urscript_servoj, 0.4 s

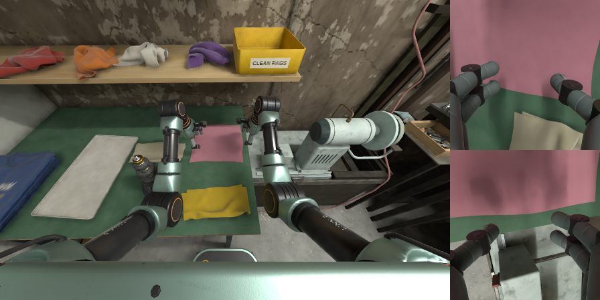R joints 38 -12 78 0 -100 7, 646 -104 840, 27 19 -94, 96 -4 26, 56, tips 0 -37 145, 12 36 146, -12 36 147. L joints 33 -10 89 4 -105 5, 617 128 850, 27 -22 -94, -96 -3 -28, 55, tips 0 37 145, 12 -36 147, -12 -35 147. Torso joints 631. Base. Head 0 52. Camera 130 0 1385, 62 0 -79, 0 -100 0
servoj([0.6591, -0.2143, 1.3648, -0.0044, -1.7396, 0.1166]) # right
rq_move(142) # right
set_thumb([0.000, -0.037, 0.145]) # right
set_index([0.012, 0.036, 0.146]) # right
set_middle([-0.012, 0.036, 0.147]) # right
servoj([0.5688, -0.1665, 1.5564, 0.0611, -1.8298, 0.0890]) # left
rq_move(143) # left
set_thumb([0.000, 0.037, 0.145]) # left
set_index([0.012, -0.036, 0.147]) # left
set_middle([-0.012, -0.035, 0.147]) # left
set_torso([0.631])
set_base([0.000, 0.000, 0.0000])
set_head([0.0009, 0.9004])

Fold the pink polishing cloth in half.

servoj([0.7225, -0.2402, 1.2330, -0.0572, -1.7361, 0.1345]) # right
rq_move(140) # right
set_thumb([0.000, -0.038, 0.145]) # right
servoj([0.6489, -0.1651, 1.4005, 0.0132, -1.8282, 0.0848]) # left
rq_move(142) # left
set_thumb([0.000, 0.037, 0.146]) # left
set_middle([-0.012, -0.036, 0.147]) # left
